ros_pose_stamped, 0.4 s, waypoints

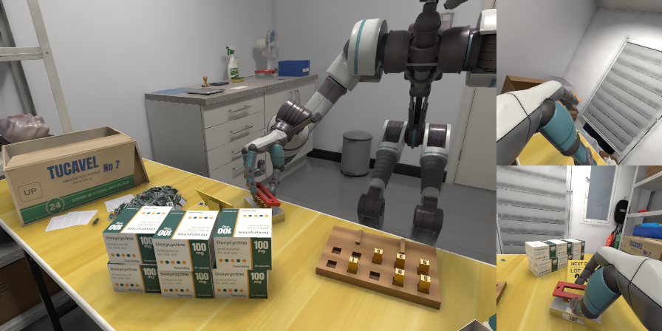R 799 -270 67, 51 26 -82, 77 -55 31, 17, tips 21 31 153, 23 82 155, 9 56 78. L 702 122 468, 76 -48 -44, -59 -79 -15, 119, tips 21 14 152, 30 -130 154, 6 -130 154. Camera 1383 66 396, -78 -50 -37, -52 85 -5
right_pose: {position: {x: 0.7994, y: -0.2704, z: 0.0673}, orientation: {x: 0.828, y: 0.474, z: 0.300, w: 0.017}}
right_gripper: {position: 0.0174}
right_thumb: {thumb_x: 0.0214, thumb_y: 0.0312, thumb_z: 0.1530}
right_index: {index_x: 0.0229, index_y: 0.0824, index_z: 0.1549}
right_middle: {middle_x: 0.0088, middle_y: 0.0557, middle_z: 0.0782}
left_pose: {position: {x: 0.7017, y: 0.1216, z: 0.4675}, orientation: {x: 0.792, y: -0.307, z: 0.518, w: 0.103}}
left_gripper: {position: 0.1190}
left_thumb: {thumb_x: 0.0214, thumb_y: 0.0136, thumb_z: 0.1519}
left_index: {index_x: 0.0299, index_y: -0.1297, index_z: 0.1536}
left_middle: {middle_x: 0.0058, middle_y: -0.1302, middle_z: 0.1545}

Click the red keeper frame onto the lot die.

right_pose: {position: {x: 0.7977, y: -0.2715, z: 0.0553}, orientation: {x: 0.828, y: 0.474, z: 0.300, w: 0.017}}
right_gripper: {position: 0.0015}
right_thumb: {thumb_x: 0.0224, thumb_y: 0.0417, thumb_z: 0.1509}
right_index: {index_x: 0.0248, index_y: 0.0724, index_z: 0.1521}
right_middle: {middle_x: 0.0088, middle_y: 0.0557, middle_z: 0.0781}
left_pose: {position: {x: 0.7016, y: 0.1216, z: 0.4674}, orientation: {x: 0.792, y: -0.307, z: 0.518, w: 0.104}}
